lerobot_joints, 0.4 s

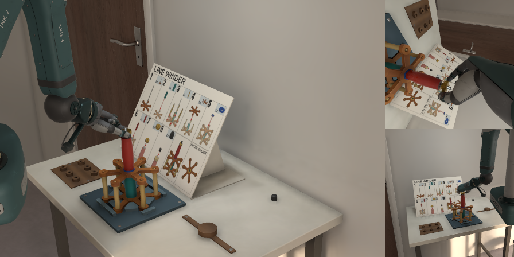R joints -46 33 144 -59 -66, 403 317 976, 81 4 -59, -5 100 0, 19, tips 15 23 125, 15 71 125, 7 43 74. Torso joints 716. Camera 184 -971 1538, 28 87 -40, 95 -31 -3
{"j1.pos": -45.8, "j2.pos": 33.2, "j3.pos": 143.6, "j4.pos": -58.7, "j5.pos": -66.1, "grip.pos": 20, "thumb_x.pos": 15.3, "thumb_y.pos": 22.6, "thumb_z.pos": 124.6, "index_x.pos": 15.5, "index_y.pos": 70.8, "index_z.pos": 125.3, "middle_x.pos": 6.7, "middle_y.pos": 43.0, "middle_z.pos": 73.8, "t1.pos": 716.2}

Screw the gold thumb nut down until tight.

{"j1.pos": -45.8, "j2.pos": 33.5, "j3.pos": 143.5, "j4.pos": -58.7, "j5.pos": -65.9, "grip.pos": 20, "thumb_x.pos": 15.3, "thumb_y.pos": 22.8, "thumb_z.pos": 124.5, "index_x.pos": 15.5, "index_y.pos": 70.0, "index_z.pos": 125.2, "middle_x.pos": 6.7, "middle_y.pos": 43.0, "middle_z.pos": 74.0, "t1.pos": 716.2}
